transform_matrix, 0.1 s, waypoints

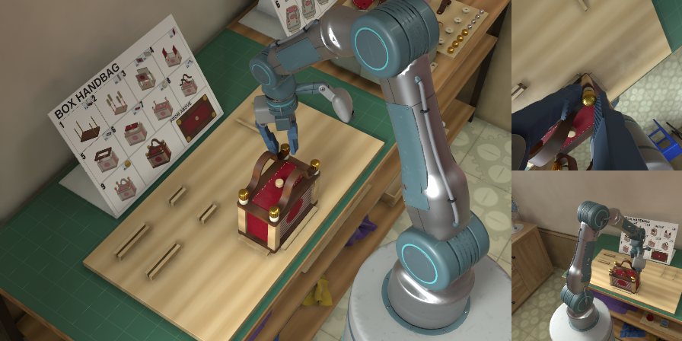R 470 -77 165, -12 -11 -99, -72 -67 17, 26. Camera -260 774 1404, 45 -46 -76, -71 -70 0
matrix: 0.680 -0.723 -0.121 0.470 -0.733 -0.671 -0.112 -0.077 0.000 0.165 -0.986 0.165; gripper: 0.026

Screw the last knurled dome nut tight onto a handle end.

matrix: 0.696 -0.709 -0.116 0.471 -0.718 -0.686 -0.115 -0.077 0.002 0.163 -0.987 0.164; gripper: 0.000
